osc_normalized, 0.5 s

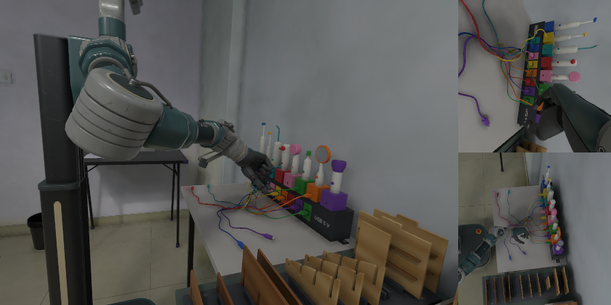R 494 -263 141, 49 -47 -74, 67 74 -2, 14, tips 15 26 124, 15 67 126, 6 43 74, -10 40 66, -22 39 60. Base. Camera 153 -820 355, 35 92 -17, 94 -34 6

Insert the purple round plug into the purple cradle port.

[-0.031, -0.212, -0.547, 0.099, 0.056, -0.300, 0.69, 0.000, 0.000, 0.000, 0.000, 0.000, 0.000, 0.000, 0.000, 0.000, 0.000, 0.000, 0.000, 0.000, 0.000, 0.000, 0.000, 0.000, 0.000]
